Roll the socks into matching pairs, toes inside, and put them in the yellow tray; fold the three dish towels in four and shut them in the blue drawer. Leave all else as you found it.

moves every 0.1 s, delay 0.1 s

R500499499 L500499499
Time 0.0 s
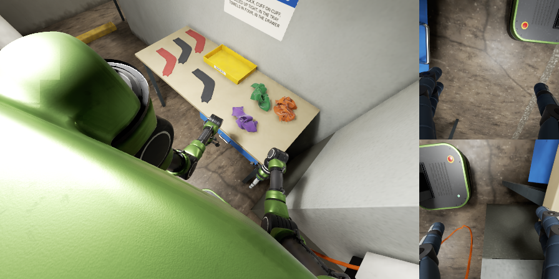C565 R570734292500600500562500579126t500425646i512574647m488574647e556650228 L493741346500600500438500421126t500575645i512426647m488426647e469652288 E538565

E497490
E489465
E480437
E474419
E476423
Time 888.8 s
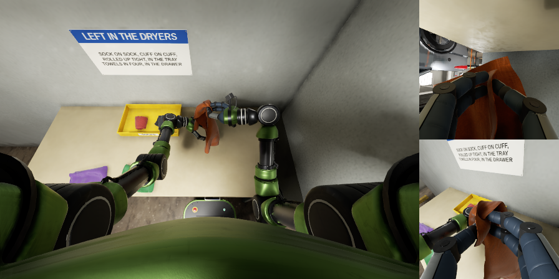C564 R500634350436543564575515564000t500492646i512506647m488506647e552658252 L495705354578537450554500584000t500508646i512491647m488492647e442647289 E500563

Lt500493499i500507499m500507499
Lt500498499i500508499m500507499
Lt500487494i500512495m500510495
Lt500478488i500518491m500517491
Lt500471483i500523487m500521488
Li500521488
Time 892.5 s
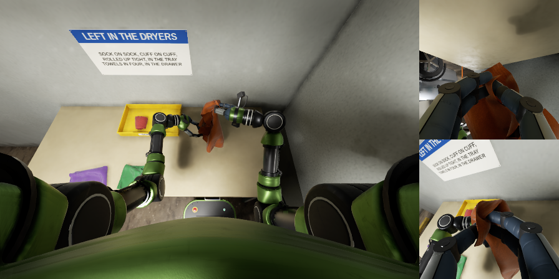C564 R509635352446550568584542535000t500492646i512506647m488506647e553659246 L483698355574561473546483587000t500505646i512496647m488496647e440655270 E500563

R521507502487515509500 L474478500515495508500
R521508502487515509500 L475477499515495508500
R520510502487515509500 L475476500515494509500
R519511502487515509500 L477475499515494509500
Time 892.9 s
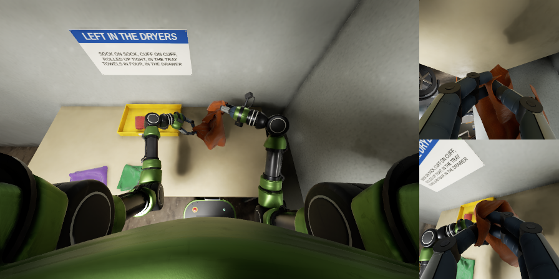C564 R515638353452554569583554515000t500492646i512506647m488506647e553659242 L475691356570571488543473586000t500505646i512496647m488496647e440657262 E500563

R517511502487515509500 L479474499515494509500
R516512502487515509500 L480473499515495508500
R515514502487515509500 L482472499515495508500
R514516502488514509500 L483470500515495508500
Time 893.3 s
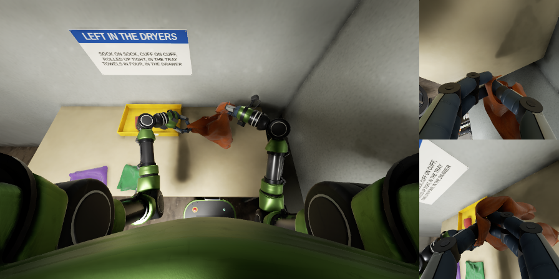C564 R521642354458560568578562494000t500492646i512506647m488506647e552659239 L468684356563578504540463584000t500505645i512496647m488496647e440658255 E500563

R512517503488514509500 L484469500515494508500
R510517503488514509500 L486469499515494509500
R508517503487515509500 L488469499514494509500
R505516503487515509500 L490470499515494509500
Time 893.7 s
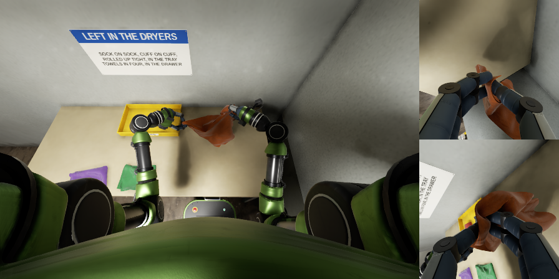C564 R524647355461565566569567474000t500492646i512506647m488506647e552659236 L463675357555581520539453579000t500505645i512496647m488496647e441659250 E500563

R503515503486515509500 L491471499515495509500
R501514503486515509500 L493472500516494509500
R501513503487515509500 L494472499516494508500
R500512503487515509500 L495474500515494508500
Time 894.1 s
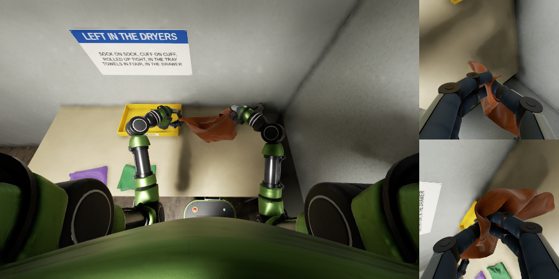C564 R526652356465571561557568454000t500492646i512506647m488506647e552659235 L460666358546581537539445574000t500504645i512496647m488496647e442659245 E500563

R500511502488514508500 L496476499514495508500
R500508502490512507500 L497480499512496507500
R500506501492509506500 L499484499510497505500
R501503501495506504500 L500489499507498503500
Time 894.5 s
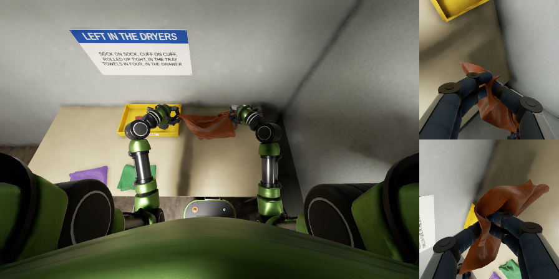C564 R526656357467575557543566438000t500492646i512506647m488506647e553659235 L458659358537578550540438567000t500504645i512496647m488496647e443659240 E500563

R500502500
hold
L500499499
hold
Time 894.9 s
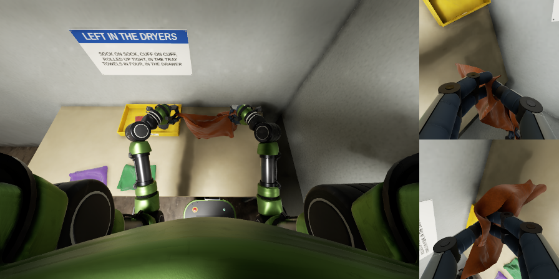C564 R526657358467576556539565434000t500492646i512506647m488506647e553659235 L458657358535576554541435565000t500504645i512496647m488496647e443659238 E500563

hold
hold
hold
hold
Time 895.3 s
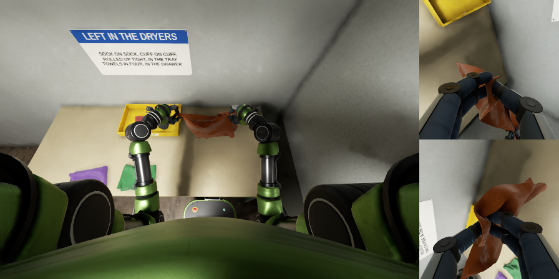C564 R526657358467576556539565434000t500492646i512506647m488506647e553659235 L458657358535576554541435565000t500504645i512496647m488496647e443659237 E500563

hold
hold
hold
hold
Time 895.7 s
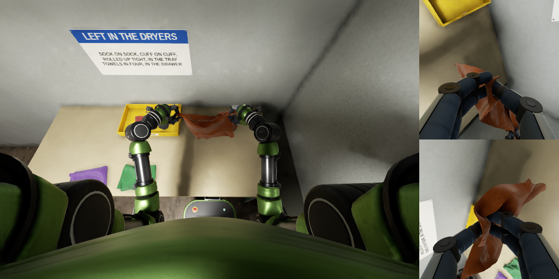C564 R526657358467576556539565434000t500492646i512506647m488506647e553659235 L458657358535576554541435565000t500504645i512496647m488496647e443659238 E500563

hold
hold
hold
hold
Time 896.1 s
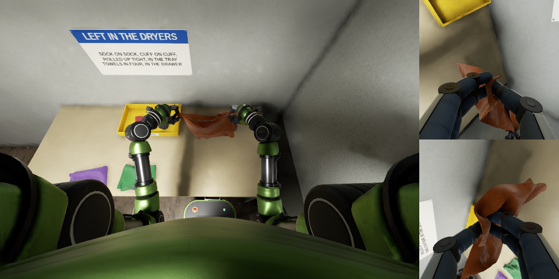C564 R526657358467576556539565434000t500492646i512506647m488506647e553659235 L458657358535576554541435565000t500504645i512496647m488496647e443659238 E500563

hold
Rt500524487i500483492m500481491
Rt500519491i500487494m500485493
Rt500516493i500489496m500487495
R501499499t500513494i500491496m500489495
R503499498t500511495i500492497m500491496
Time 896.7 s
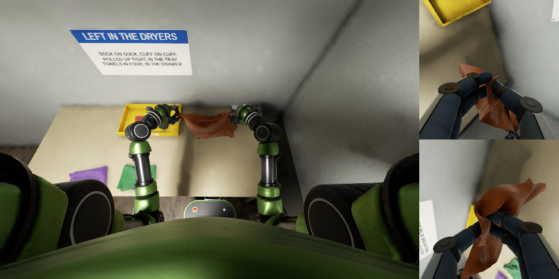C564 R526657358467576556539565434000t500492646i512507647m488506647e553659235 L458657358535576554541435565000t500504645i512496647m488496647e443659238 E500563

R505499498t500510496i500493497m500492497
R507499498t500509496m500493497
R508499499i500494497
R508499499t500508497m500494498
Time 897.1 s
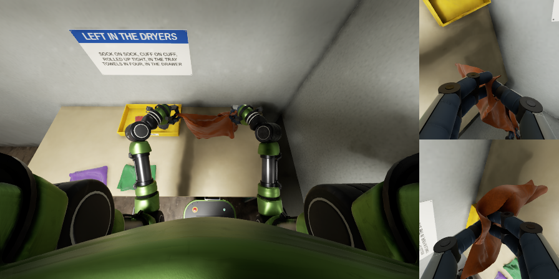C564 R527657358467576556539565434000t500492647i512507648m488506647e553659235 L458657358535576554541435565000t500504645i512496647m488496647e443659237 E500563

R508499499i500494498
R508500499i500494498
R508500499t500507497
R509500499
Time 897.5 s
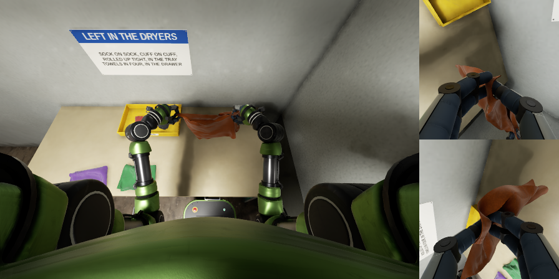C564 R529657358467576556539565434000t500492647i512508648m488506648e552659235 L458657358535576554541435565000t500504645i512496647m488496647e443659238 E500563

R509499499m500495498
R508499499
R508499499
R508499499i500494498
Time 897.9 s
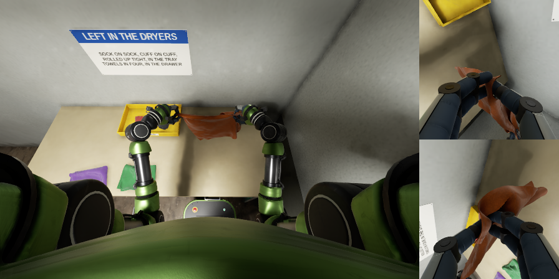C564 R532657358467576556539565434000t500492647i512508648m488506648e552659235 L458657358535576554541435565000t500504645i512496647m488496647e443659238 E500563

R508499498
R508499498
R509499498
R509500499
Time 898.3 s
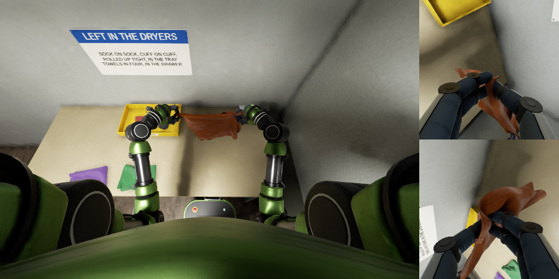C564 R534657358467576556539565434000t500492647i512508648m488506648e552659235 L458657358535576554541435565000t500504645i512496647m488496647e443659237 E500563

R508500499
hold
R503499499
hold
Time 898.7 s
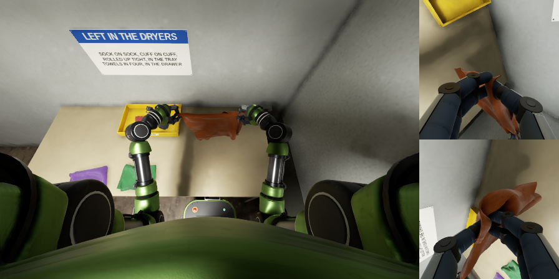C564 R537657358467576556539565434000t500492647i512508648m488506648e552659236 L458657358535576554541435565000t500504645i512496647m488496647e443659238 E500563

hold
hold
hold
hold
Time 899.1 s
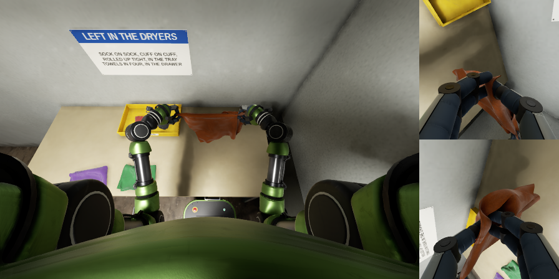C564 R537657358467576556539565434000t500492647i512508648m488506648e552659236 L458657358535576554541435565000t500504645i512496647m488496647e443659237 E500563

hold
hold
hold
hold
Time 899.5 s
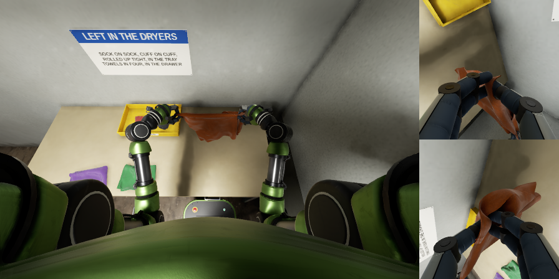C564 R537657358467576556539565434000t500492647i512508648m488506648e552659236 L458657358535576554541435565000t500504645i512496647m488496647e443659238 E500563

hold
hold
hold
hold
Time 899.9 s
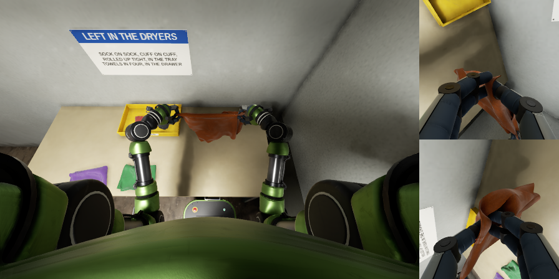C564 R537657358467576556539565434000t500492647i512508648m488506648e552659236 L458657358535576554541435565000t500504645i512496647m488496647e443659238 E500563

hold
hold
hold
hold
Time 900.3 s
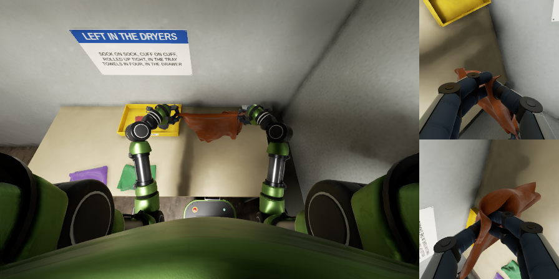C564 R537657358467576556539565434000t500492647i512508648m488506648e552659236 L458657358535576554541435565000t500504645i512496647m488496647e443659238 E500563

hold
hold
hold
R503499499
R505499499
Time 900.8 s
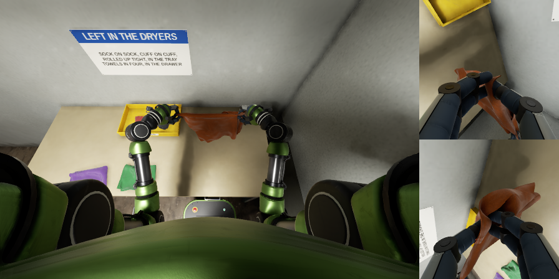C564 R537657358467576556539565434000t500492647i512508648m488506648e552659236 L458657358535576554541435565000t500504645i512496647m488496647e443659238 E500563

R508499499t500506498i500495498
R508499498
R509499498m500496498
R509499499
